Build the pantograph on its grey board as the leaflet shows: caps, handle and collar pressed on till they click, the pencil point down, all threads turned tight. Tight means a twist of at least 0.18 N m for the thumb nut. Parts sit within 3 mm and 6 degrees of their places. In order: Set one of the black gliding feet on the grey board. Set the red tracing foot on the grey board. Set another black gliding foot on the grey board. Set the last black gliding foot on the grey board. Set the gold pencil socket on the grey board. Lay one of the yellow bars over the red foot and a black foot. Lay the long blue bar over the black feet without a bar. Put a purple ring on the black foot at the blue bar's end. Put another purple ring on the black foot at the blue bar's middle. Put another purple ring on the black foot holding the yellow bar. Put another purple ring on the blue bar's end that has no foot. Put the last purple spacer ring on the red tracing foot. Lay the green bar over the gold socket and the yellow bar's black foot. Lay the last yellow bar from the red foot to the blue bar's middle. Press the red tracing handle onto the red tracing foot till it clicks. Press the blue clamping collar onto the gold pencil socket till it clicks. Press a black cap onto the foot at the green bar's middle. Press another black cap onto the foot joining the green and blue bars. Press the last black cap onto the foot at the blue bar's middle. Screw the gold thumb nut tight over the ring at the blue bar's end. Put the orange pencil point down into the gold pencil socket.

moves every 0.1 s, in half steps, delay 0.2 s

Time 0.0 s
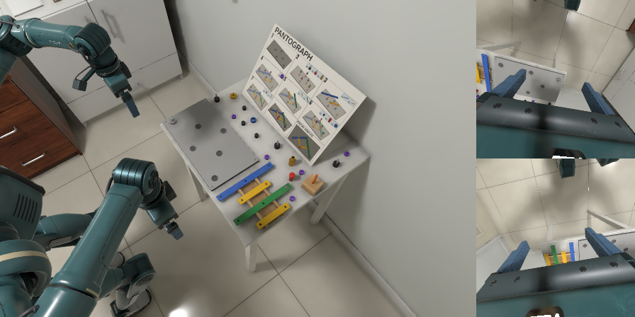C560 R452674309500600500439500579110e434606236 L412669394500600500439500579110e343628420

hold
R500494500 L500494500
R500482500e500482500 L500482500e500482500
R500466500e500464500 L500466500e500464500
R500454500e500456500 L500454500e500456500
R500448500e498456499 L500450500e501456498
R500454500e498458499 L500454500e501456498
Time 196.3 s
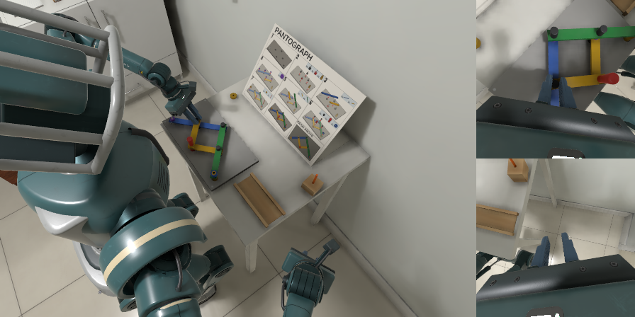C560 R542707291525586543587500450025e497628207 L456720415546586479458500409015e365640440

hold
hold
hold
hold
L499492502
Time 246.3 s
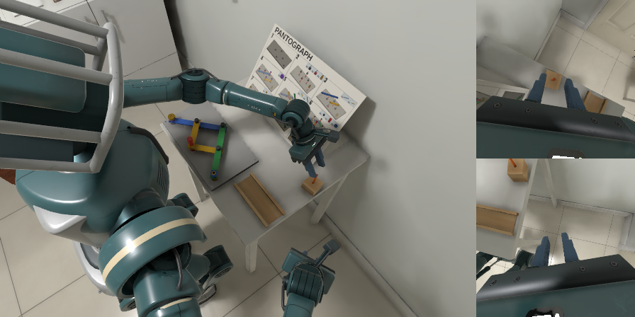C560 R542707291525586543587500450025e498627207 L555704353539586468436500423031e464659399

L507534494
L503520497
L501510498
L500504500
hold
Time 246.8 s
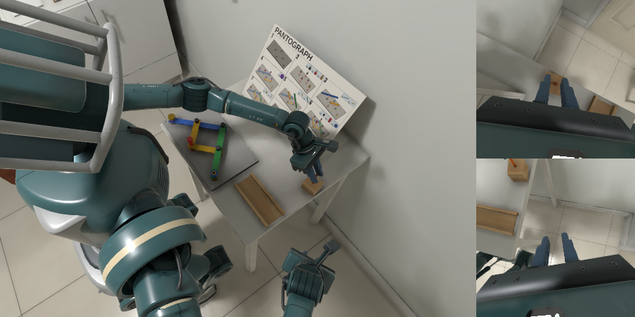C560 R542707291525586543587500450025e498627207 L556713351539586468436500423021e465662396

hold
L500500500500500500486
hold
hold
hold
hold
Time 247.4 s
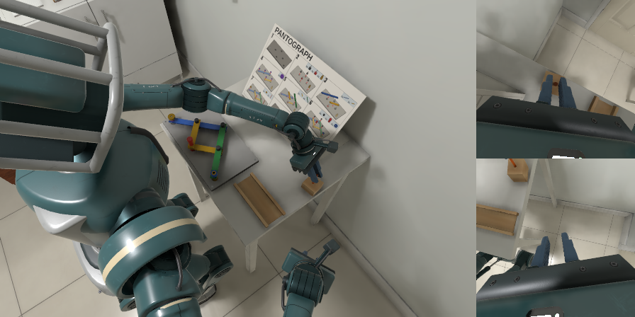C560 R542707291525586543587500450025e498627207 L556714351539586468436500423007e465662395

hold
L500484500500500500497
L500460500
L497440501
L488428502500502500506
L460442502500508500500
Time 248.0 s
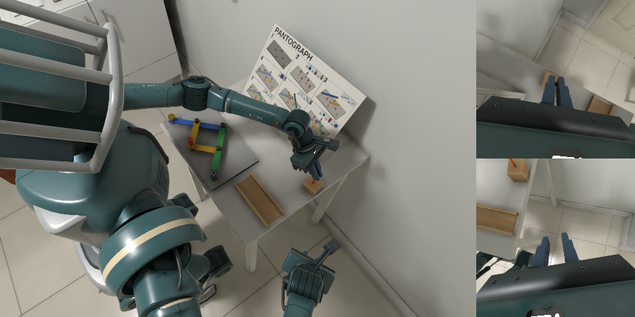C560 R542707291525586543587500450025e498627207 L556708351539586468436500423006e465659398

L417472505500514500500
L386494507499520502500
L371502505499522502500
L368504504499522502500
L369502504499524502500
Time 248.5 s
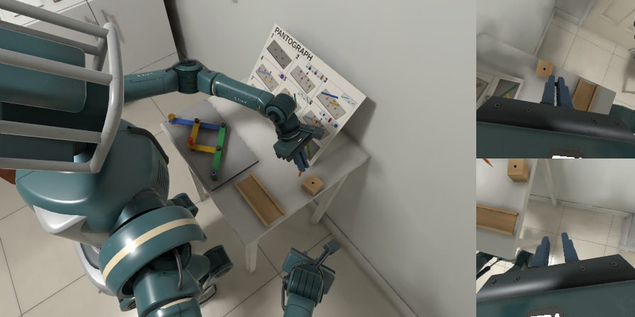C560 R542707291525586543587500450025e498627207 L536698353535586464428501431006e453660417

L367502505499524502500
L366502507499524502500
L367504505499524502500
L367502505499522502500
L371502505501522503500
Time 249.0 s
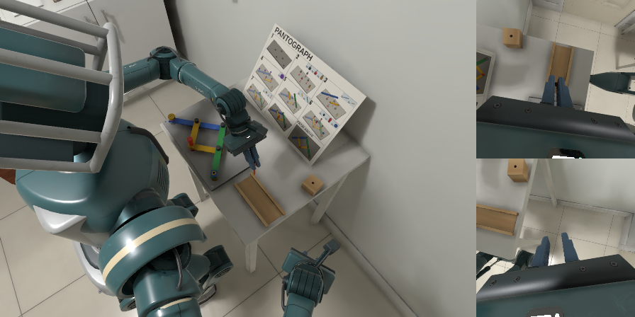C560 R542707291525586543587500450025e498627207 L500698355527586457415501448006e431663433

L380502505501522503500
L403502504499518502500
L437500503499512502500
L467500501499506502500
L485502500
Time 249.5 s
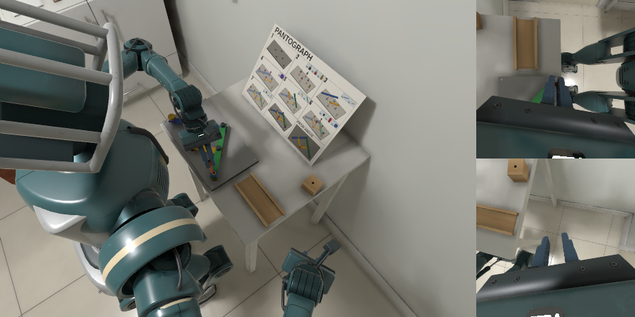C560 R542707291525586543587500450025e498627207 L469698356519586453407501464006e412662441

L494502499
hold
L500500500
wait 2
L513500506
L524502510
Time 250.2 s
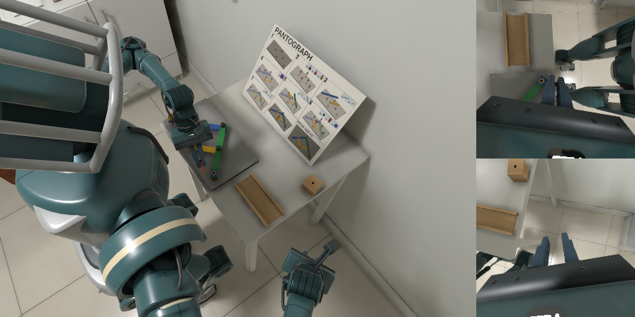C560 R542707291525586543587500450025e498627207 L466698356517586453406500465006e410662441

L529504513
L528504510
L521502507
L511504505
L506510502
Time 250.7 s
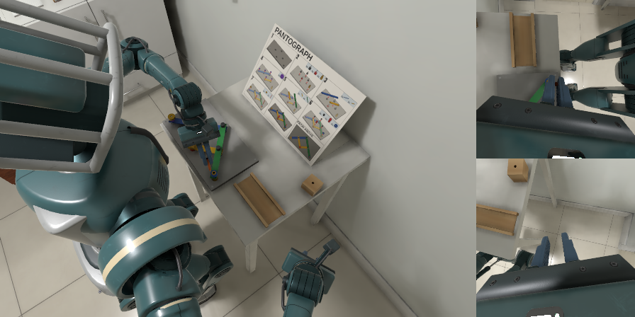C560 R542707291525586543587500450025e498627207 L472699359517586453406500465006e413662440

L502514501
L500514500
L500516500
L499516502
L497516501
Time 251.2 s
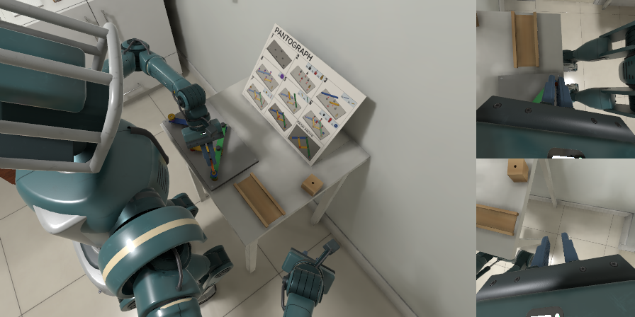C560 R542707291525586543587500450025e498627207 L473702359518586453406500465006e413664440

L500510500
L500504500
hold
L500500500
hold
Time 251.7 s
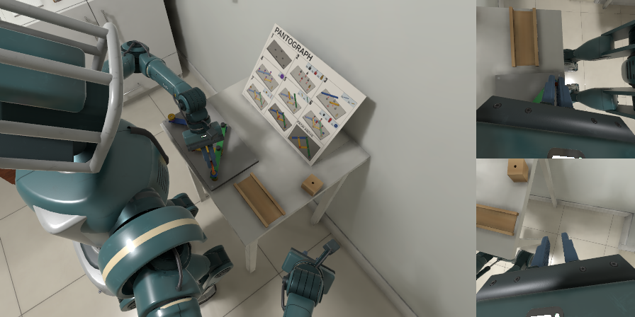C560 R542707291525586543587500450025e498627207 L473705359518586453406500465006e412665440

L500508500
L500516500
L500520500
L500520500
L500520500
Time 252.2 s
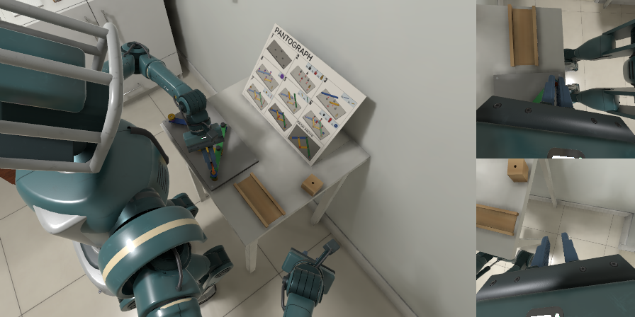C560 R542707291525586543587500450025e498627207 L473707359518586453406500465006e411666439

L500518500
L500514500
hold
L500504500
L500506500
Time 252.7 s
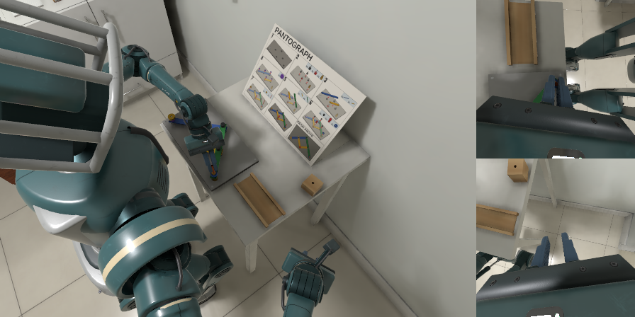C560 R542707291525586543587500450025e498627207 L473711359518586453406500465006e410668439

L500506500
L500504500
hold
hold
hold
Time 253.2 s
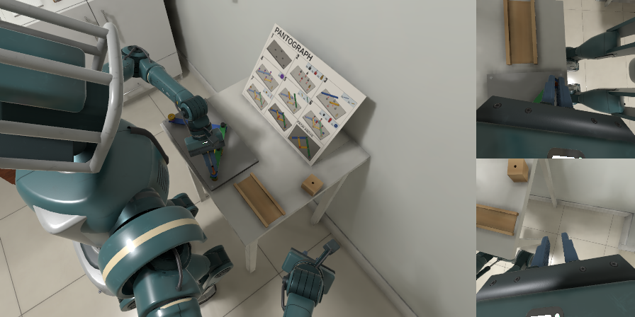C560 R542707291525586543587500450025e498627207 L473713359518586453406500465006e410668438

L500500500500502500530
hold
hold
hold
hold
hold
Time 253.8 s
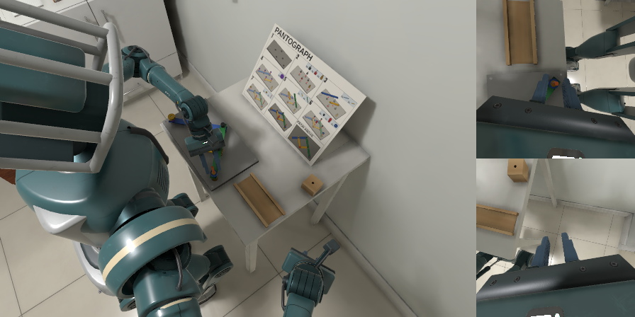C560 R542707291525586543587500450025e498627207 L473713359517586453406500466036e410668438

L499486502
L498460504
L492450529500486500500
L477462573500462500500
L465472607500446500500
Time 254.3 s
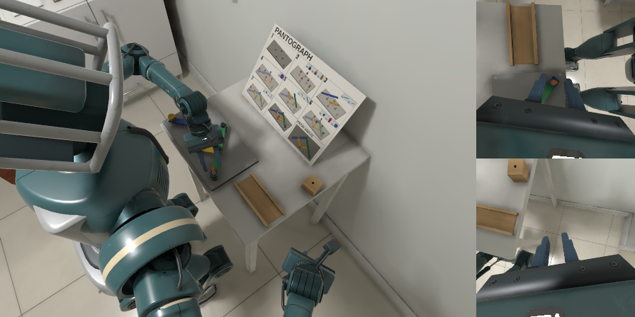C560 R543707291525586543587500450025e498627207 L473706362519586453407500462036e408665440

L459478620500442500500
L460482622500442500500
L459482624500442500500
L456480627500440500500
L457480625500442500500
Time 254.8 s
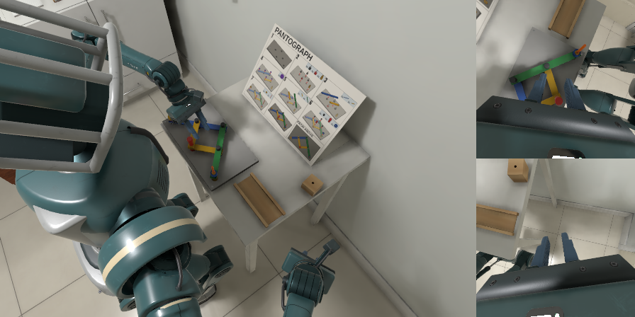C560 R542707291525586543587500450025e498627207 L462700394541586470441500419036e371648442

L456480627500440500500
L457482625502440501500
L456482622502442501500
L459482611500448500500e462470468
L466486588500460500500
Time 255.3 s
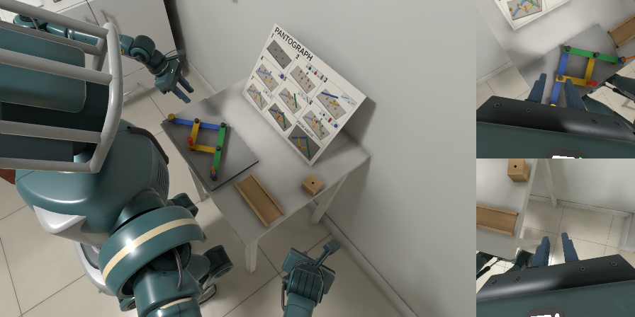C560 R542707291525586543587500450025e498627207 L450694429550586497494500400036e349631431

L481492555500476500500
L490496528502486501500
L496498514
L498500504500498500500
L499500502
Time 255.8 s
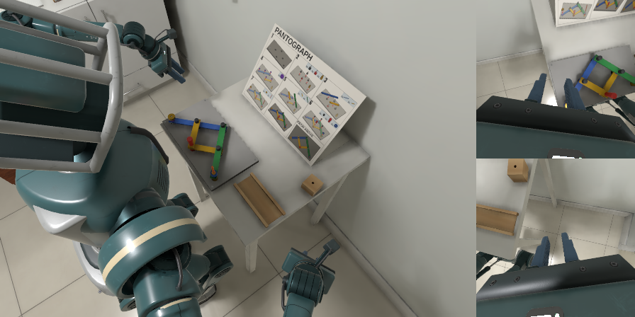C560 R542707291525586543587500450025e498627207 L445692443549587508517500401036e345628427

hold
hold
hold
hold
hold
